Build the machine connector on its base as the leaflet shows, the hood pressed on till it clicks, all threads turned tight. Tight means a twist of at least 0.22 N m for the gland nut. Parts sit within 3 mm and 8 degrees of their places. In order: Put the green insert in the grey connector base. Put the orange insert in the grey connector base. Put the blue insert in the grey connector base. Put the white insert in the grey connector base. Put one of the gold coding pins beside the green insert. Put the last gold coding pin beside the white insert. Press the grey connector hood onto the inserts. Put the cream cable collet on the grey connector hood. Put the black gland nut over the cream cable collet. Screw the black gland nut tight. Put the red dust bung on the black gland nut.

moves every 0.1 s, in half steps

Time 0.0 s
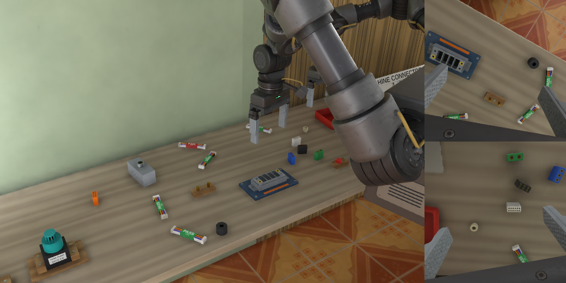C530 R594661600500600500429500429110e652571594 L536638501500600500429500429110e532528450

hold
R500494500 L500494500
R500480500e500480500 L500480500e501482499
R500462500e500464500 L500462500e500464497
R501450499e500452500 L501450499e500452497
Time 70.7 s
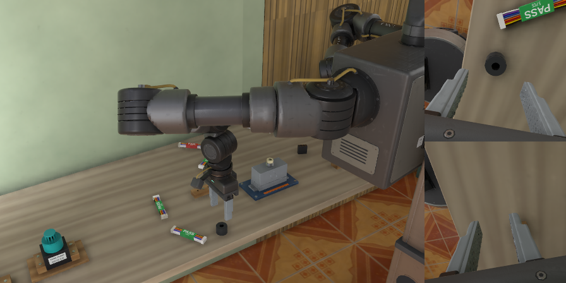C530 R597686549500600500448500585034e611591602 L503692484501600500448501585064e462594448

hold
R507500508 L501504498500500500488
R513502518 L502512501
R525510539 L500528503
R539518554 L503540503
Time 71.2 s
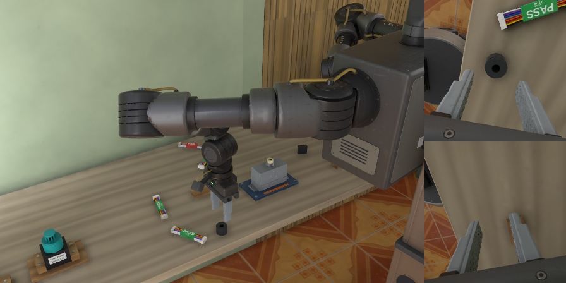C530 R599686552500600500448500585034e616592605 L503694484501600500448501585051e462595449

R547532566 L502538501
R547544566 L502528501502500501500
R537548553 L500514500
R525544536
R512532517
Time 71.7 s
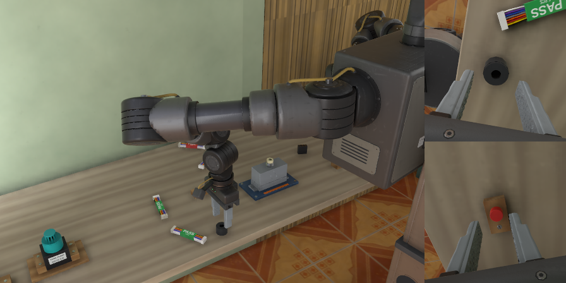C530 R609697567500600500448500585034e638600612 L503700484500600500448500585052e463600449

R503520505
hold
hold
hold
L500508500
L499518502
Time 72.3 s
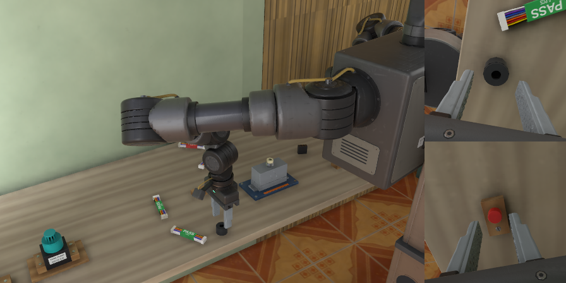C530 R609699567500600500448500585034e639602612 L503700484500600500448500585052e463600449

L499532502
L499540502
L500538500
L500528500500500500460
L500514500500500500460
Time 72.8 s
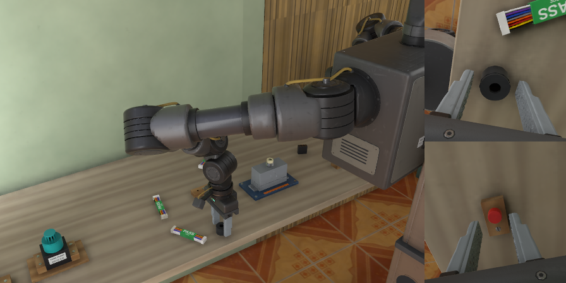C530 R609699567500600500448500585034e639602612 L503709484500600500448500585050e464606449

L500504500500500500460
L500500500500500500465
hold
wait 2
L502490501
L505478504
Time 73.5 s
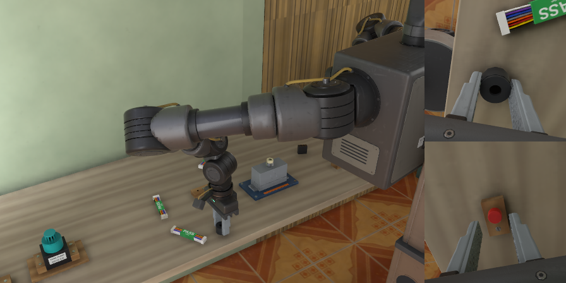C530 R609699567500600500448500585034e639602612 L503709484500600500448500585033e464606450

L513458516500496500500e500470528
L524438534500490500500
L540422558500484500500
L555416578500480500500
L569416596497476500500
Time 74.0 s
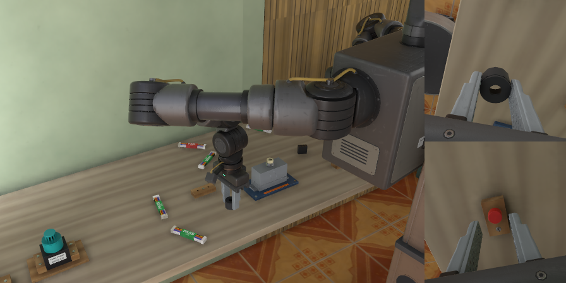C530 R609699567500600500448500585034e639602612 L511692496500600501438500579033e465596464

L577420608497474500500e554434649
L584434616500472500500e569438648
L584452616500474500500
L583474613500474500500
L579488610500474500500
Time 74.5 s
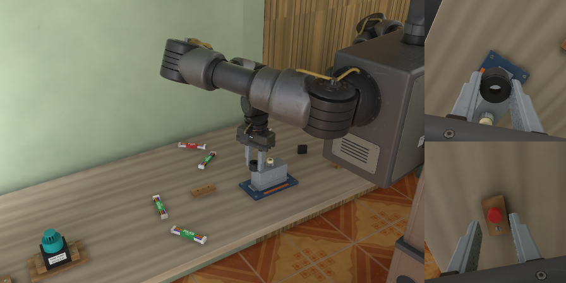C530 R609699567500600500448500585034e639602612 L529679522500600499424500565033e481584498

L572498599501474498500
L560502585501478498500
L542506559503484500500
L527512537502490501500
L512514517
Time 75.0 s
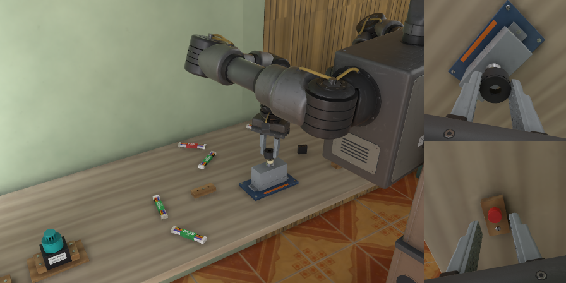C530 R609699567500600500448500585034e639602612 L543681541500600500414500551033e495586513

L503514505500498500500
L500508500
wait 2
L500500500
L500504500
L501508498
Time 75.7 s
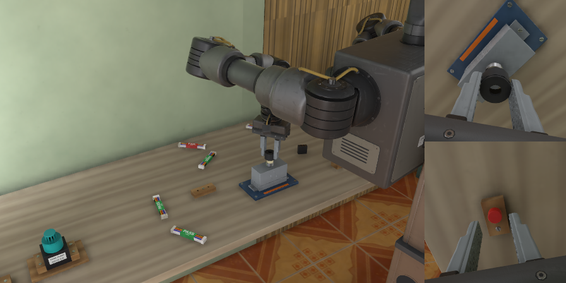C530 R609699567500600500448500585034e639602612 L543682541500600500414500551033e496588514

L501510498e499502502
L501512498e503502503
L500512500
L500512500
L500512500
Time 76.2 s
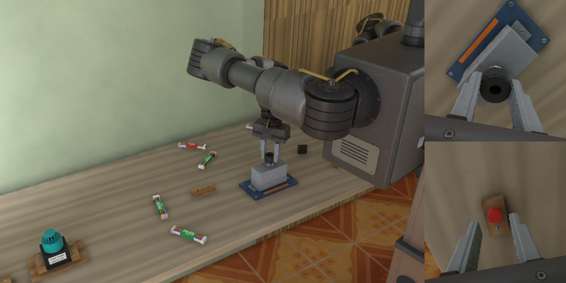C530 R609699567500600500448500585034e639602612 L544685541500600500414500551033e496590514

L500512500
L500510500
L500508500
hold
hold
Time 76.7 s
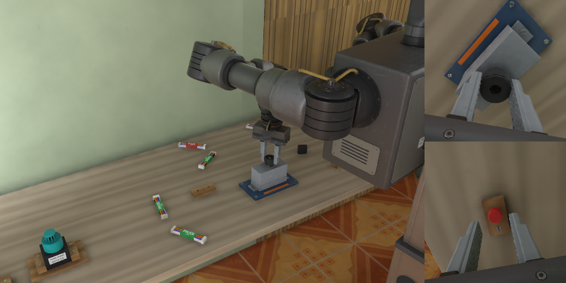C530 R609699567500600500448500585034e639602612 L544687541500600500414500551033e497591514

L500500500
hold
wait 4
L500502500
L500502500500502500500
L500504500500520500500
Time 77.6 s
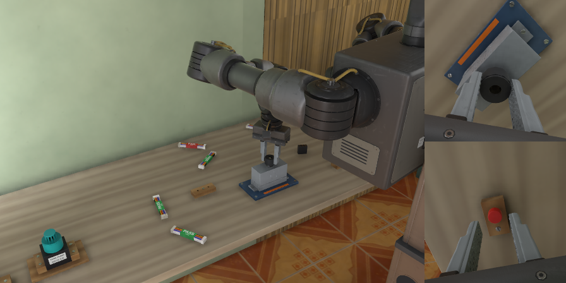C530 R609699567500600500448500585034e639602612 L544687541500600500414500551033e497591514

L500504500500546500500
L500504500500580500500
L500504500500606500500
L500504500500620500500e508482506
L498504499500624500500
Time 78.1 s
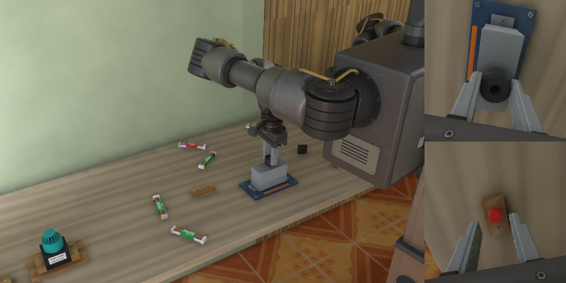C530 R609699567500600500448500585034e639602612 L544687541500600500464500593033e497589515

L498504499500626500500e506476505
L498504499500626500500
L497504500500626500500
L497504500500626500500e512478507
L497504500500626500500
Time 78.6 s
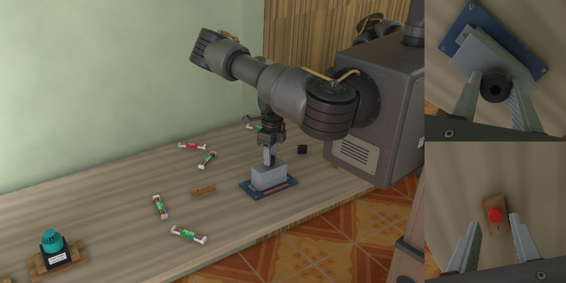C530 R609699567500600500448500585034e639602612 L544687541500600500563500578033e500583516

L497504500500626500500
L497504500500626500500
L499504502500624500500e517476508
L499504502500626500500
L499504502500626500500
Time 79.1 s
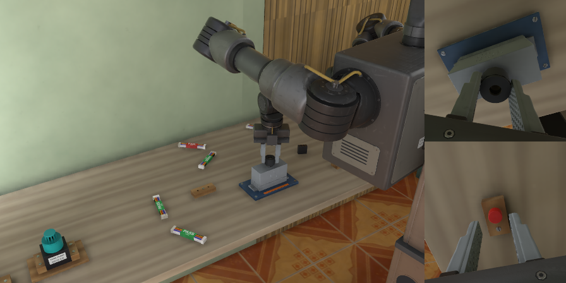C530 R609699567500600500448500585034e639602612 L544687541500600500600500495033e503578518

L499504502500626500500e502504501
L499504502500624500500
L499504502500626500500
L499504502500626500500e497506500
L499504502500626500500
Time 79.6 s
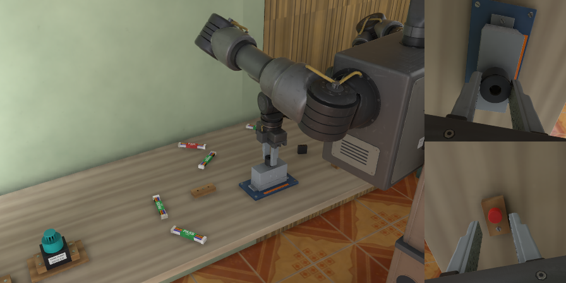C530 R609699567500600500448500585034e639602612 L544687541500600500535500406033e503577518

L499504502500626500500
L499504502500624500500e502502501
L499504502500622500500
L499504502500600500500
L499504502500574500500
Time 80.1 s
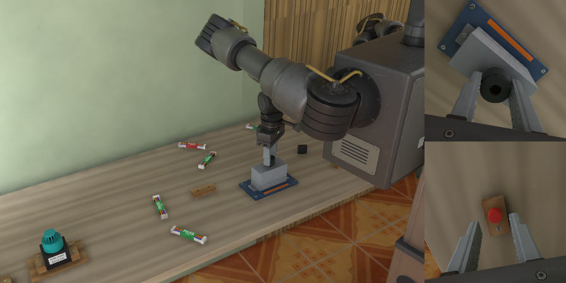C530 R609699567500600500448500585034e639602612 L544687541500600500441500419033e504576518

L500504500500540500500
hold
hold
hold
L500500500
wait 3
L500500500500500500511
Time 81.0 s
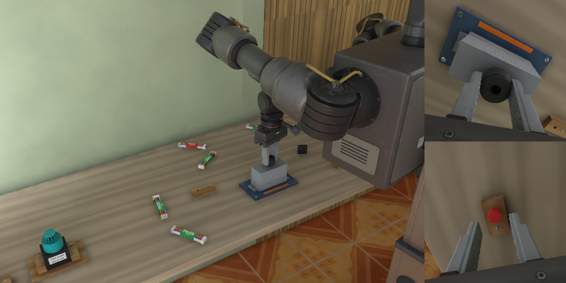C530 R609699567500600500448500585034e639602612 L544687541500600500428500431033e504576519

hold
hold
hold
L500500500500492500500
L500502500500472500500
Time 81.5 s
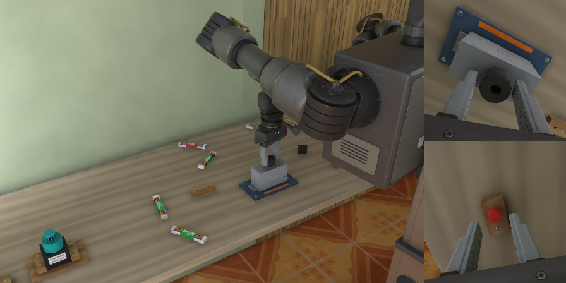C530 R609699567500600500448500585034e639602612 L544687541500600500429500430044e504576519

L500502500500442500500
L500502500500410500500
L500502500500386500500
L498500499500374500500
L500500500500370500500e489520494
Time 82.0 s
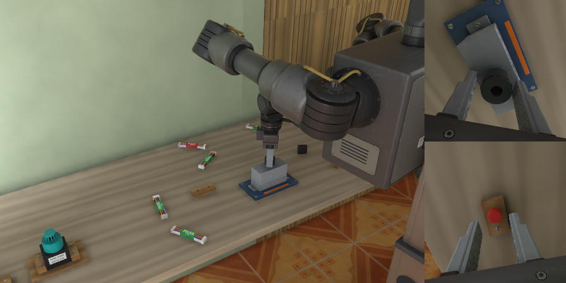C530 R609699567500600500448500585034e639602612 L543688541500600500496500400044e501581517

L500500500500368500500
L500500500500368500500
L501500498500370500500
L501500498500370500500
L498500499499370502500e491518495
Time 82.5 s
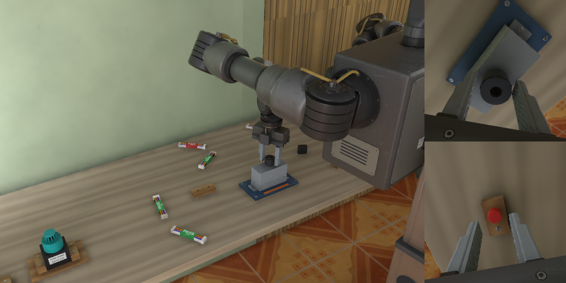C530 R609699567500600500448500585034e639602612 L544688541501600500588500452044e498586515

L500500500499370502500
L500500500499370502500
L503500500500368500500
L500500500500370500500e493518497
L500500500500370500500
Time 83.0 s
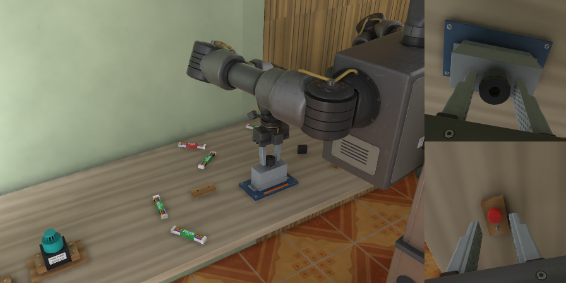C530 R609699567500600500448500585034e639602612 L544688541501600500583500556044e496591514

L500500500499370502500
L500500500499368502500e500502500
L500500500500370500500e503494505
L500500500500370500500
L501500498500368500500e498502499
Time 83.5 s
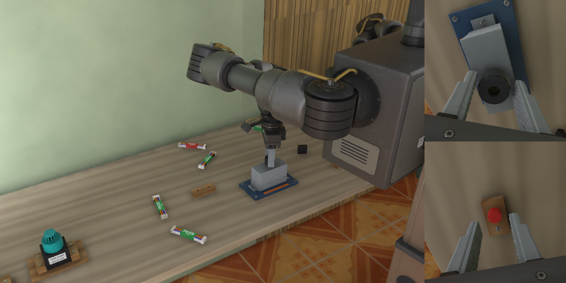C530 R609699567500600500448500585034e639602612 L544688541500600500498500600044e496593514

L500500500500370500500e503494505
L500498500499370502500
L500500500499382502500
L500500500500406500500e498508499
L498500499500436500460e500492500
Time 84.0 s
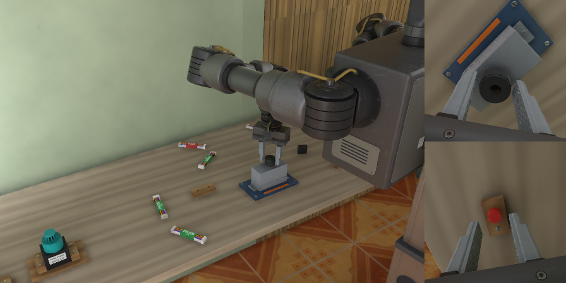C530 R609699567500600500448500585034e639602612 L544688541500600500409500541044e496594514

L498500499500468500460
L500500500500490500460
L500500500500500500465
hold
hold
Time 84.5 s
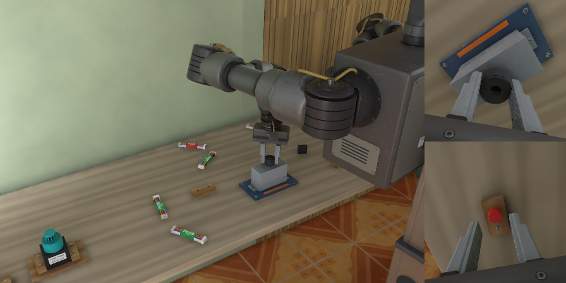C530 R609699567500600500448500585034e639602612 L544688541500600500404500528033e496593514

L499500502500508500500
L499500502500530500500
L499500502500560500500
L500500500500594500500
L500500500500618500500e505476507
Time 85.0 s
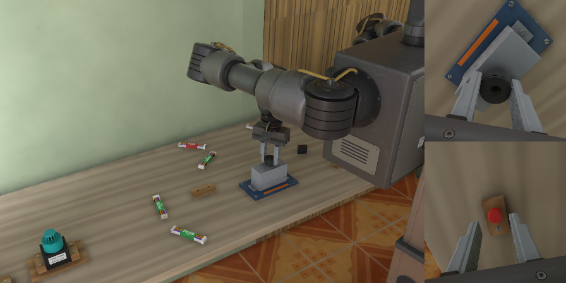C530 R609699567500600500448500585034e639602612 L544688541500600500420500560033e496592514

L500500500500630500500
L500500500500634500500
L499500502501632498500e511478506
L499500502501632498500
L497500500500632500500
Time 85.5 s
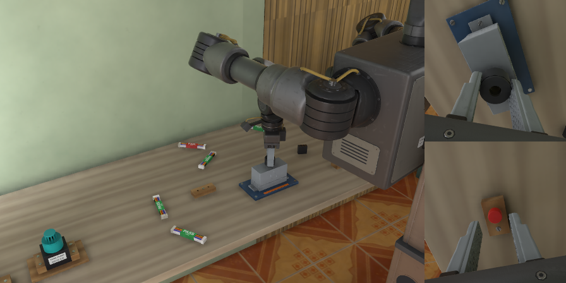C530 R609699567500600500448500585034e639602612 L544688541500600500518500598033e499586516

L497500500500632500500
L497500500500634500500e511474506
L497500500500632500500
L497500500500632500500
L499500502500634500500e515474507
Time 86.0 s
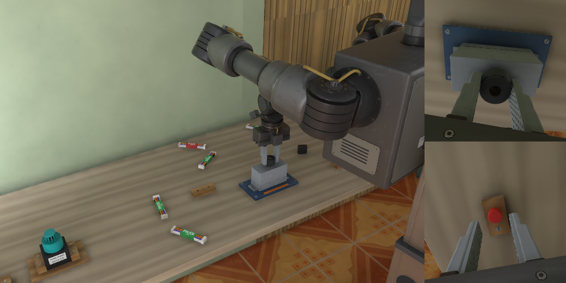C530 R609699567500600500448500585034e639602612 L544688541500600500592500538033e501581517

L499500502500634500500
L499500502500632500500e507488503
L499500502498630499500
L499500502498632499500e500496500
L499500502500632500500e493506497
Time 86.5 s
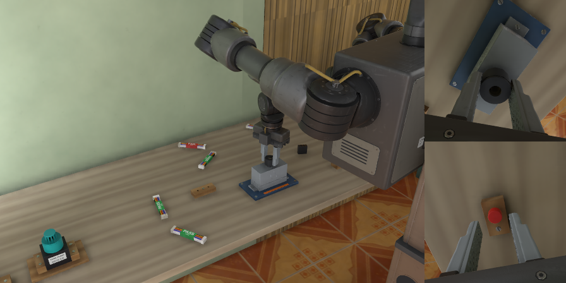C530 R609699567500600500448500585034e639602612 L544688541500600500567500426033e504577518

L499500502500632500500
L499500502498634499500
L499500502500632500500e498500499
L499500502500632500500
L499500502498620499500
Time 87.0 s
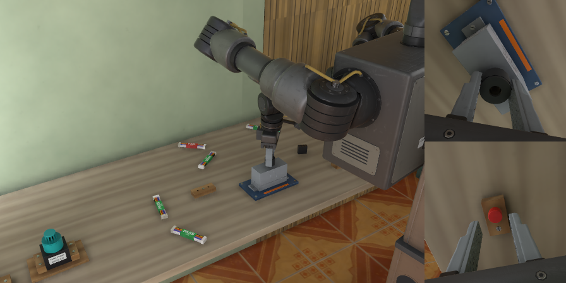C530 R609699567500600500448500585034e639603612 L544688541500600500463500407033e503578518

L499500502500598500500
L499500502500564500500
L499500502500534500500
hold
hold
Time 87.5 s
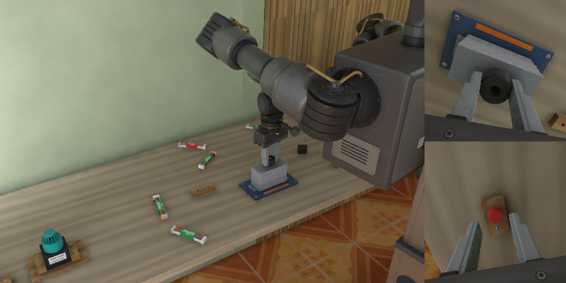C530 R609699567500600500448500585034e639602612 L544688541500600500422501437033e504576519

L499500502500500500511
hold
hold
hold
L500500500500498500500
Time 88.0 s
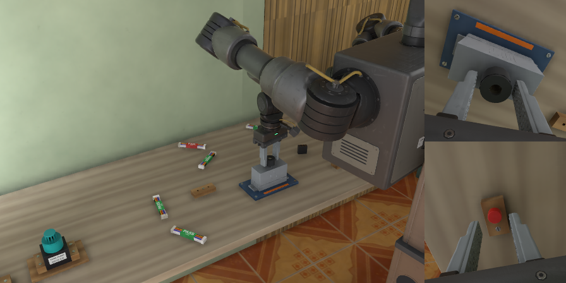C530 R609699567500600500448500585034e639602612 L543688541500600500422501437044e504576519

L501500498500480500500
L501500498499458502500
L501500498499424502500
L500500500500394500500
L498500499500376500500e483520492
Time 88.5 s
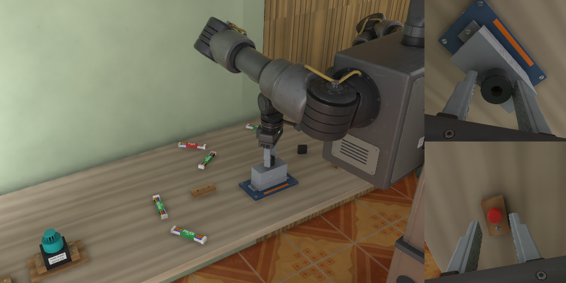C530 R609699567500600500448500585034e639602612 L544688541500600500468500405044e503578518

L498500499500370500500
L500500500500372500500
L501500498500370500500
L500500500500370500500e489518494
L501500498500372500500
